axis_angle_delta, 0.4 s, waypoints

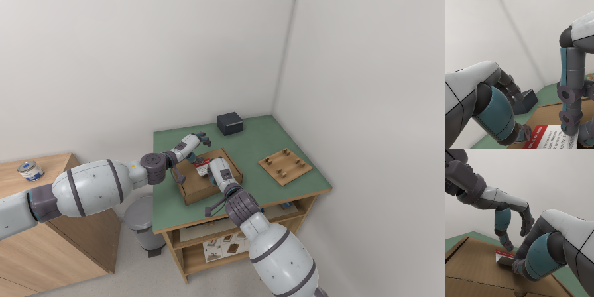R 645 19 953, 62 31 -72, 74 7 67, 0, tips 21 47 153, 25 63 155, 8 56 79. L 746 47 976, 50 -44 -74, -64 39 -66, 50, tips 21 -22 153, 30 -93 155, 6 -93 155. Base. Head -3 42. Camera 123 -4 1547, 74 -4 -67, -5 -100 0

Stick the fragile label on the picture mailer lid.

right position: -0.1 0.0 0.0; rotation: -0.05 1.00 0.05 0.1; thumb: -0.1 0.0 0.0; index: 0.0 0.1 0.0; middle: 0.0 0.0 0.0
left position: -0.3 -0.3 -0.9; gripper: 5.0; thumb: 0.0 -0.1 0.0; index: 0.0 0.0 0.1; middle: 0.0 0.0 0.0
base: 0.0 0.0 0.0
